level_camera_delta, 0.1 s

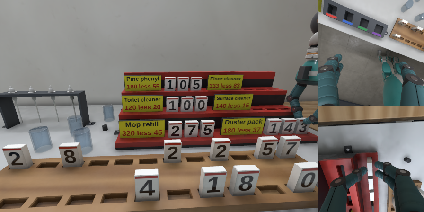R 398 147 359, 1 100 -4, 5 -4 -100, 17, tips 0 -18 146, 12 16 147, -12 16 146. L -390 -78 29, 0 100 0, 93 0 36, 126, tips 0 75 145, 12 -74 147, -12 -74 147. Base. Head -21 18. Camera 217, 0 31 95, 100 0 0

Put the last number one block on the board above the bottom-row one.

R498464499500500500508t500496500i500504500m500504500 L500500500 B500500500
